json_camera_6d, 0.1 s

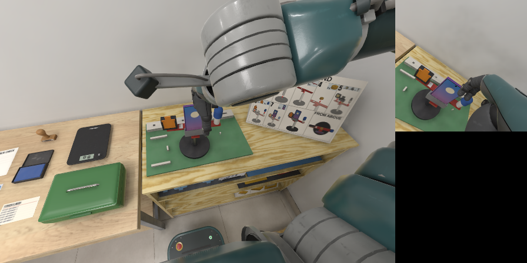R 12 -36 351, 0 57 82, -16 -81 56, 70, tips 15 4 124, 24 89 125, 6 89 126, -10 40 66, -22 39 60. Base. Head -13 53. Camera 633, 0 -60 -80
{"arm": {"position": [0.012, -0.036, 0.351], "rotation": [-0.988, 0.129, -0.089, -0.157, -0.812, 0.561], "gripper": 0.070, "thumb": [0.015, 0.004, 0.124], "index": [0.024, 0.089, 0.125], "middle": [0.006, 0.089, 0.126], "ring": [-0.010, 0.040, 0.066], "little": [-0.022, 0.039, 0.060]}, "base": [0.000, 0.000, 0.000], "head": [-0.226, 0.926]}

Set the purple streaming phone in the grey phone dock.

{"done": true}
